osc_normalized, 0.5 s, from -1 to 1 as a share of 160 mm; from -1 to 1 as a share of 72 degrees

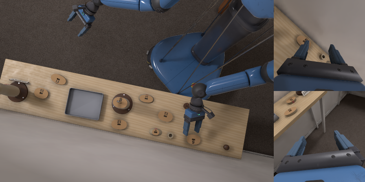R 497 -547 77, 78 -9 -62, -10 -99 1, 92. L 391 269 113, 64 61 -47, 77 -44 47, 65. Base. Camera 543 19 1389, -6 -7 -100, -76 64 0

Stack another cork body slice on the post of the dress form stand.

[-0.047, -0.015, -0.029, 0.014, 0.017, 0.005, -0.95, -0.006, 0.159, -0.222, -0.038, 0.093, 0.257, -0.37, 0.000, 0.000, 0.000]
